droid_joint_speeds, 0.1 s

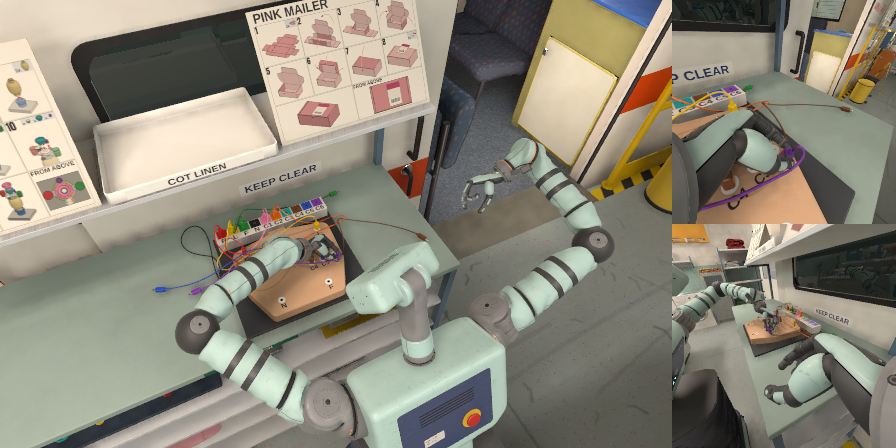R joints 86 117 -51 90 -47 113 129, 432 -362 199, -51 57 -64, 74 67 0, 16, tips 13 19 104, 13 59 105, 5 37 62. L joints 130 71 -94 111 137 -36 55, 535 4 83, -43 -61 -67, -88 46 16, 0, tips 5 -31 104, 13 -49 106, 5 -38 53. Torso joints 58. Base. Camera -135 322 1096, 58 -28 -76, -45 -90 -2

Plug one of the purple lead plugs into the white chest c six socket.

[0.00, -0.01, 0.00, -0.01, 0.00, 0.00, 0.00, 0.80, 0.000, 0.000, 0.000, 0.000, 0.000, 0.000, 0.000, 0.000, 0.000, 0.13, 0.07, -0.10, 0.26, -0.21, 0.15, 0.24, 1.00, 0.006, -0.024, -0.011, 0.008, 0.019, -0.015, 0.000, 0.000, 0.000, 0.000, 0.000, 0.000, 0.00]
